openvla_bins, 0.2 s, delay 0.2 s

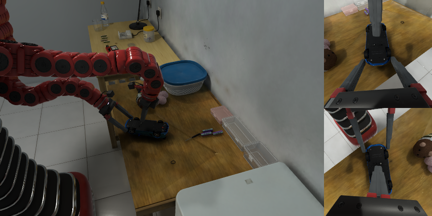R -85 46 1057, -24 69 68, 42 -56 71, 0. L -158 70 1099, 73 62 29, -20 60 -77, 78. Camera 776, -2 -79 -62

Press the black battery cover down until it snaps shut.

133 117 116 128 128 128 127 126 124 126 128 128 128 255
